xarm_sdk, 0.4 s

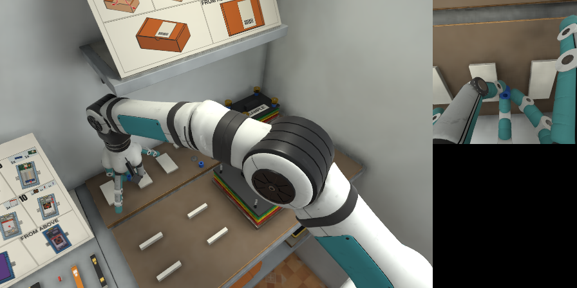R 717 234 51, 12 1 -99, 83 54 11, 11, tips 0 -11 146, 102 -33 138, 9 11 147, -9 12 147, -102 -33 138. Base. Camera 186 309 648, 57 -42 -70, -60 -80 -1
arm.set_servo_cartesian([717.3, 234.0, 50.8, 173.7, 3.1, 122.5])
arm.set_gripper_position(59)
arm.move_thumb(0.0, -11.2, 146.4)
arm.move_index(102.4, -33.1, 137.9)
arm.move_middle(8.5, 11.4, 146.7)
arm.move_ring(-8.8, 12.2, 146.6)
arm.move_little(-102.3, -33.4, 138.2)
base.move(0.0, 0.0, 0.0)

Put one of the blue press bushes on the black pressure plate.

arm.set_servo_cartesian([685.0, 193.5, 51.3, 171.8, 3.0, 122.4])
arm.set_gripper_position(0)
arm.move_thumb(0.0, -2.7, 141.8)
arm.move_index(92.2, -29.9, 143.7)
arm.move_middle(3.7, 4.9, 142.7)
arm.move_ring(-3.6, 6.0, 142.9)
arm.move_little(-99.6, -32.2, 139.7)
base.move(0.1, 0.0, 0.0)
